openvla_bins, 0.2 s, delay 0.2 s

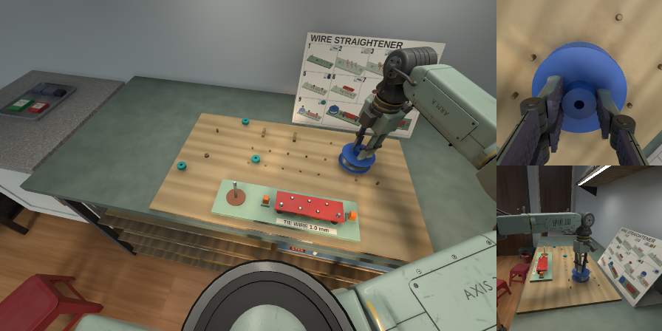R 332 -50 645, 0 63 77, -31 -74 60, 30. Base. Camera 1315, 0 -63 -78

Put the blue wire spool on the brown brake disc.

97 127 109 127 128 128 43 128 128 128
